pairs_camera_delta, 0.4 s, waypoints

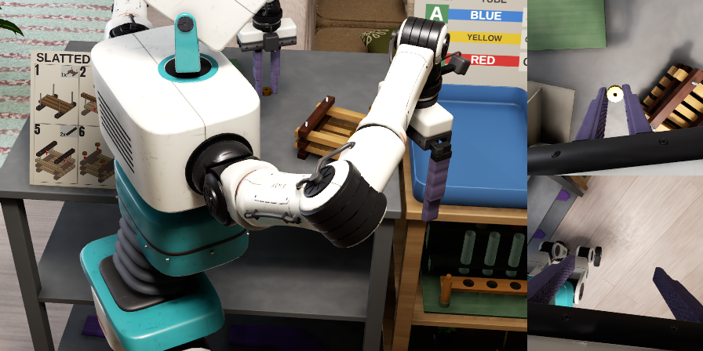R 221 19 1378, 0 80 60, 45 54 -71, 128. L 6 -206 2065, 0 80 61, 96 -17 22, 25. Base. Camera 2033, 0 -80 -60

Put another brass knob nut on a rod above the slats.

R: position x=+0 y=+0 z=+0 rotation rx=+0.0 ry=+0.0 rz=+0.0 | L: position x=+72 y=+39 z=-49 rotation rx=-0.1 ry=-18.7 rz=-14.6 grip=-24 | base forward=+0 left=+0 turn_left=+0.0
